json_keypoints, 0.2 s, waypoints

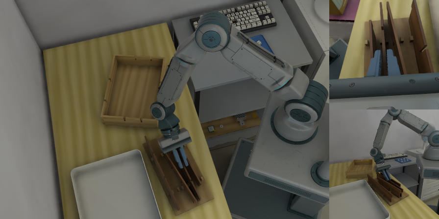R 388 250 78, -53 51 -68, 69 72 0, 11. Camera 190 741 1451, 22 -43 -87, -92 -38 -5
{"arm": {"points": [452.1, 188.8, 158.7, 377.7, 238.9, 77.6, 398.8, 260.9, 77.5]}}

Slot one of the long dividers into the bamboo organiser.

{"arm": {"points": [452.0, 188.8, 151.7, 377.7, 239.0, 70.5, 398.9, 261.0, 70.4]}}
